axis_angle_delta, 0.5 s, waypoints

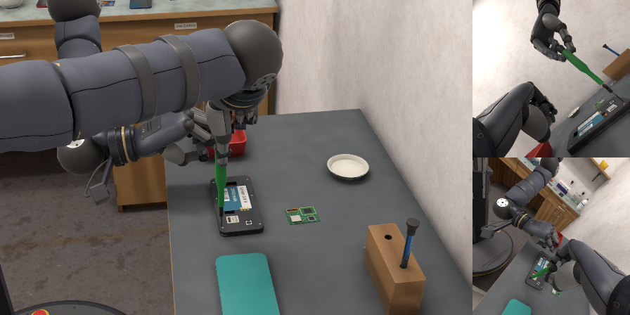R 437 -163 1026, -2 3 -100, -23 97 3, 2, tips 16 34 124, 16 58 125, 6 45 63, -10 43 56, -22 42 51. L 429 -50 955, 84 25 -49, -51 3 -86, 0, tips 21 -44 80, 18 -48 125, 6 -43 74, -10 -40 67, -22 -39 60. Base. Camera 509 -868 1489, -6 83 -56, 100 7 -1

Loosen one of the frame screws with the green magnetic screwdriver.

right position: 0.1 0.3 0.1; rotation: 0.00 -0.01 -1.00 58.5; gripper: 0.0; thumb: 0.3 2.7 -1.2; index: 0.5 -2.7 -1.3; middle: 0.0 0.0 0.1; ring: 0.0 -0.1 0.0; little: 0.0 0.0 0.0
left position: 0.0 0.1 0.0; thumb: 0.0 0.0 -0.1; index: 0.0 0.0 0.0; middle: 0.0 0.0 0.0; ring: 0.0 0.0 0.0; little: 0.0 0.0 0.0
base: 0.0 0.0 0.0
